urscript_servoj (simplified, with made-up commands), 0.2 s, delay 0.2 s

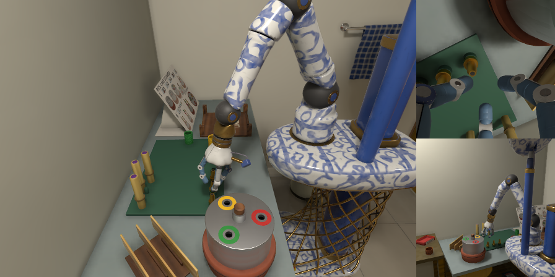R joints -29 26 -2 127 7 14 -15, 431 195 141, 20 12 -97, 79 57 23, 35, tips 0 -26 147, 22 12 147, -22 13 147. Torso joints 570. Camera 396 782 692, 6 -84 -54, -100 -4 -5
servoj([-0.5122, 0.4557, -0.0389, 2.2139, 0.1169, 0.2371, -0.2565])
rq_move(192)
set_thumb([0.000, -0.026, 0.147])
set_index([0.022, 0.012, 0.147])
set_middle([-0.022, 0.013, 0.147])
set_torso([0.570])

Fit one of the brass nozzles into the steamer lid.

servoj([-0.4060, 0.5276, 0.0218, 2.2355, 0.1628, 0.1210, -0.2715])
rq_move(191)
set_thumb([0.000, -0.025, 0.147])
set_index([0.022, 0.013, 0.147])
set_middle([-0.022, 0.012, 0.147])
